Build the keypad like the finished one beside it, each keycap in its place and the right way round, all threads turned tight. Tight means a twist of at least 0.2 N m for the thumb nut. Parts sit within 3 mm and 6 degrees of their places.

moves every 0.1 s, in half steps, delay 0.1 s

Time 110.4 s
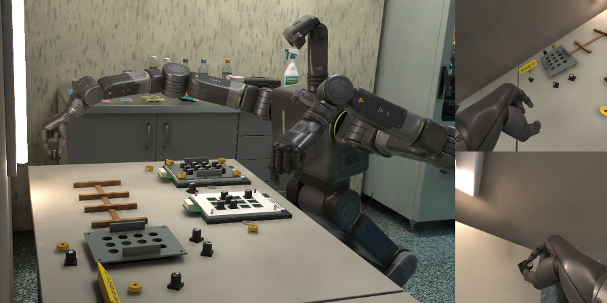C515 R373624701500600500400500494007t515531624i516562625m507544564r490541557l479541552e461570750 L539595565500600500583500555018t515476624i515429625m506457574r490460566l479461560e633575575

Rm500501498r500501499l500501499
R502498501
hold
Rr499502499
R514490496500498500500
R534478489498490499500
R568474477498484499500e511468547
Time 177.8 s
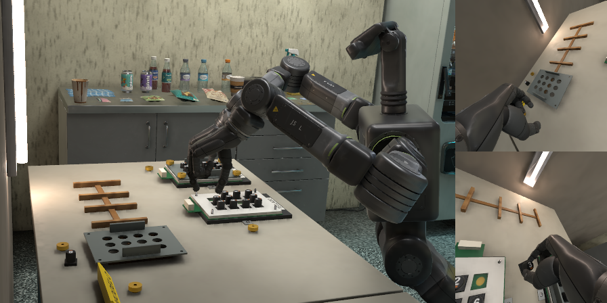C515 R491621656496599489405499530007t515531624i515561625m507545563r490542557l478542551e555554721 L496595544500600500599500485019t514476625i515429626m507456574r490460566l479461559e574573490

R552522411482554503500
R533540445490530501500
R516540477
R507522496
hold
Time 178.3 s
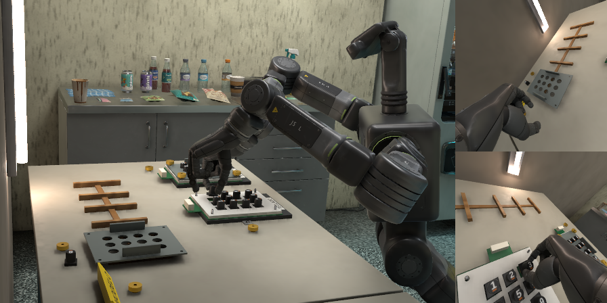C515 R499628642491598483415502553007t515531624i515561625m507545563r490542556l478542551e547556709 L496596544500600500599500485019t514476625i515429626m507456574r490460566l479461559e574573490

hold
hold
hold
hold
hold
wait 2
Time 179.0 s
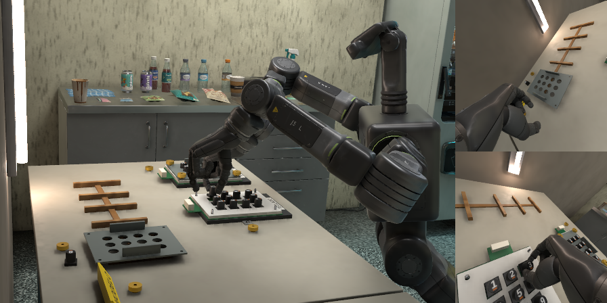C515 R499628642492598483415502553007t515531624i515561625m507545563r490542556l478542551e547556709 L496596544500600501599500485019t514476625i515429626m507456574r490460566l479461559e574573490

R502504501498500501500
R502510501
R504510505
R504504507
R503502503507500496500
R501504498514500492500
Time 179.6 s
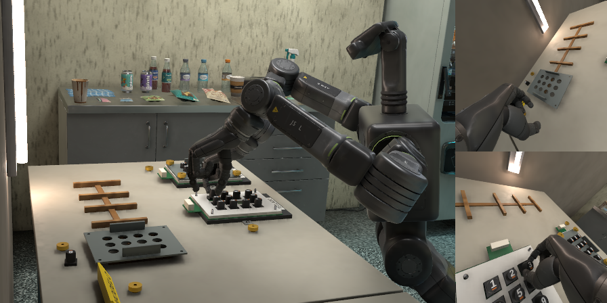C515 R499630643492598482415502553007t515531624i515561625m507545563r490542556l478542551e547557710 L496596544500600501599500485019t514476625i515429626m507456574r490460566l479461559e574573490

R497506490524500489500
R497506488528500488500
R498502492520500490500
hold
hold
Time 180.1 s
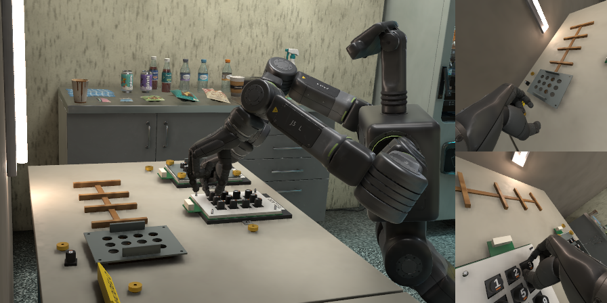C515 R498632642500600500415500553007t515531624i515561625m507545563r490542556l478542551e543555699 L496596544500600501599500485019t514476625i515429626m507456574r490460566l479461559e574573490

hold
hold
R502498499t501507498i501494498 L475510499502488501500
R502500499t500501500i500499500 L443522497505474503500
Rt500499500i500501500 L410536496509460504500
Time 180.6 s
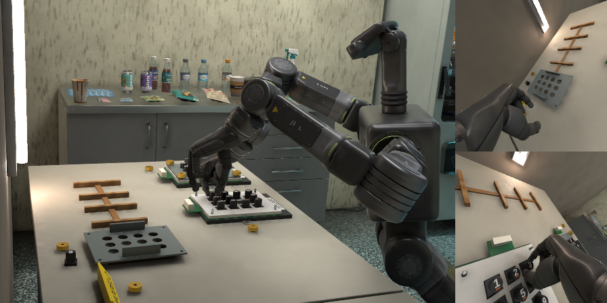C515 R498631642500600500415500553008t515530624i515562625m507545563r490542556l478542551e543555699 L492597544500600502600500490019t514476625i515429626m507456574r490460566l479461559e572572491

Rt500498500i500501500 L389540495512452505500
Rt500498500i500502500 L378546494512446505500e427474543
R502492501t500497500i500502500 L378546494512446507500
R502466501t500495500i500506500m500500503r500500503l500499501 L378546494512446507500
R504438505t500496500m500500505r500499504l501498505 L378548494512446507500
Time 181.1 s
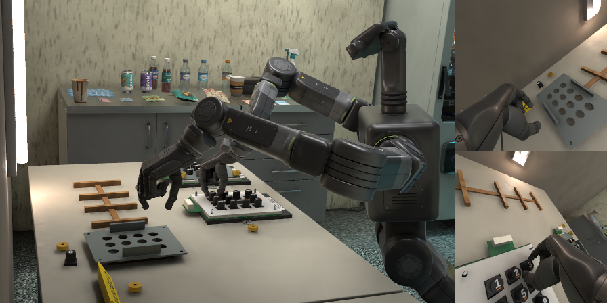C515 R498631642500600500415500553013t515527624i515565625m507545563r490542556l478542551e544554699 L464608542494599510595502532019t514476625i515429626m507456574r490460566l479461559e553568502

R508430521500496500500i500504500m499500506r501497504l500499504 L378546494512444507500e410500581
R514444544500492500500i500502500m499500506r500499505l500499503 L381546495512444507500e409508593
R523456577500488500500m500500502r500499505l500500502 L385546496511446509500e410518603
R530462604500484500500m500500502r500501503e566480604 L396550497510448508500
R535462621500484500500m500500502r500500502l501500502 L427554499508464506500
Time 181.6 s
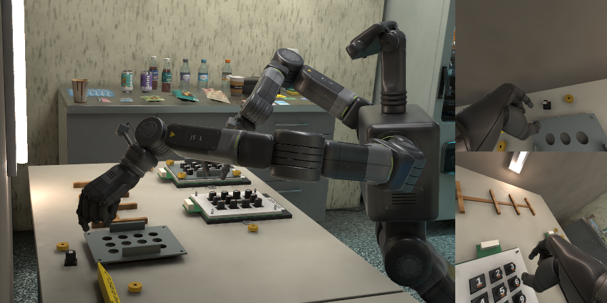C515 R501617652500600500412500548019t515524624i515570625m506544570r490540564l478540556e554548715 L433621541484597516570500571019t514476625i515429626m507456574r490460566l479461559e532571525

R538460624500484500500r500500502 L463552500
R540462624500484500500m500500502l500500502 L489536497
R540462622500482500500m500500502
R536462625500482500500l500500501
R535462627500484500500e620544583
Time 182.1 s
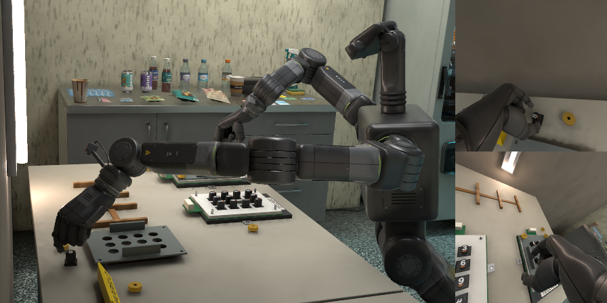C515 R510608683500600499406500534019t515524624i515570625m506544573r490540566l478540559e580553744 L425630540480597517562499579019t514476625i515429626m507456574r490460566l479461559e527576531

R535462627500484500500m500500501 L502498501
R536462625502484499500
R538462622502484499500
R537464619502484499500
R529468600500486500500
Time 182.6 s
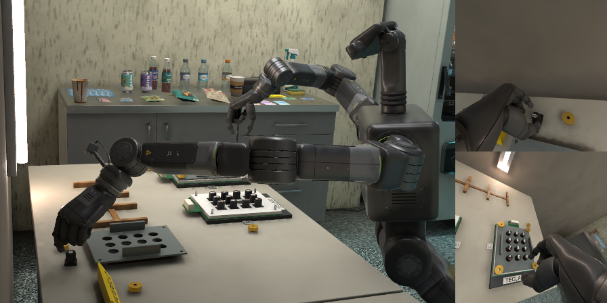C515 R519599714499600499402500521019t515524624i515570625m506544574r490540566l478540559e607568757 L425630541480597516562500579019t514476625i515429626m507456574r490460566l479461559e527576531

R522476575500488500500
R513486540
R506492515502498499500
R502496499
hold
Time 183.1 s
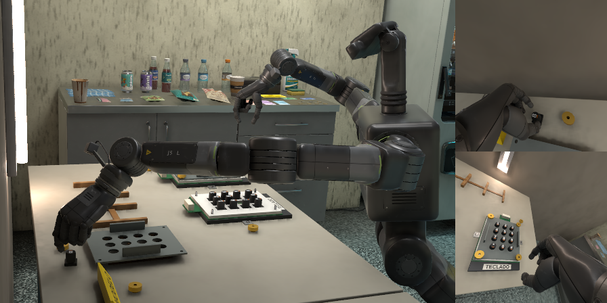C515 R522595728500600499401500514019t515524624i515570625m506544574r490540566l478540559e613573758 L425630541480597516562500579019t514476625i515429626m507456574r490460566l479461559e527576532

hold
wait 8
R501496498 L501498498
hold
L501498498
hold
